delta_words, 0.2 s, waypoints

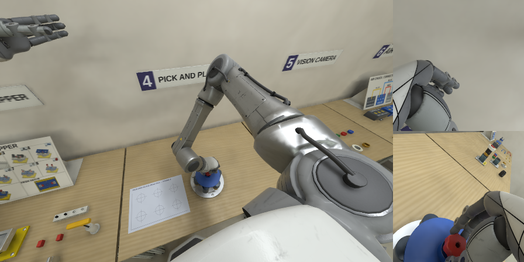R 62 644 337, 0 100 0, 90 0 43, 31, tips 15 27 134, 27 74 136, 6 76 135, -11 44 67. L -381 48 436, 90 -9 43, 43 -1 -90, 104, tips 9 10 133, 25 -112 135, 7 -113 135, -11 -113 131. Camera 761, 0 71 70, 100 0 0

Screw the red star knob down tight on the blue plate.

R cw 25 close 14t502529490i497483495m500484494r500501495 L right 0
